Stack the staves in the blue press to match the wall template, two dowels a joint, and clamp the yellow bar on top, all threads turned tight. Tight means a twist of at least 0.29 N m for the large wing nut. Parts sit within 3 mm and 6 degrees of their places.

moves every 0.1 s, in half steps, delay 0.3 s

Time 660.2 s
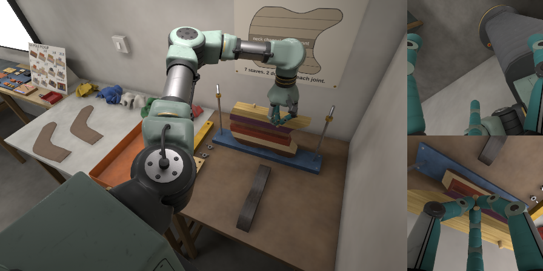C545 R555633398500600500412500547004t500491645i510506645m491505646e485561394 L358563271500600500560500580142t500582647i571459647m429459647e334529210

R543506526
R519510512
R507504504
hold
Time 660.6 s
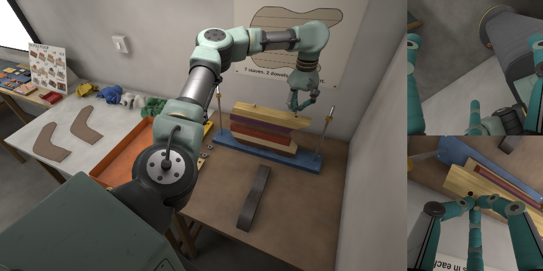C545 R571628407500600499412500547004t500491645i510506645m491505646e502563391 L358563271499600500560500580142t500582647i571459647m429459647e334529210

hold
R500498496
hold
R500506496
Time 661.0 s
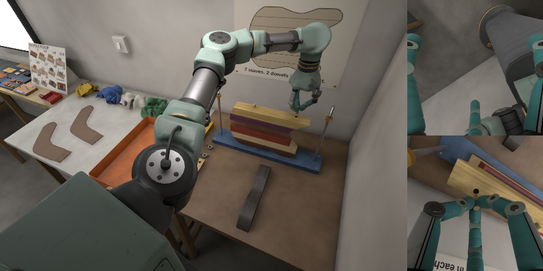C545 R572630409500600500412500547004t500491645i510506645m491505646e505565390 L358563271500600500560500580142t500582647i571459647m429459647e334529209

R499514494
R499522494
R500520496
R500512496
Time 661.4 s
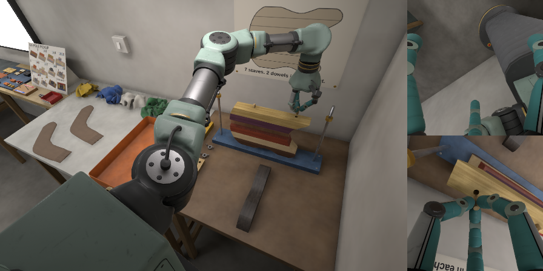C545 R572631408500600500412500547004t500491645i510506645m491505646e505565390 L358563271499600500560500580142t500582647i571459647m429459647e334529210

hold
hold
hold
hold
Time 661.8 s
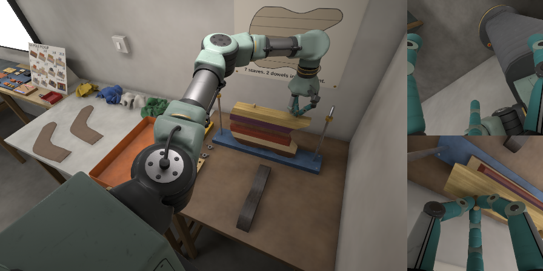C545 R572634408500600500412500547004t500491645i510506645m491505646e505566390 L358563271500600500560500580142t500582647i571459647m429459647e334529210

hold
R499496494
hold
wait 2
R499508497
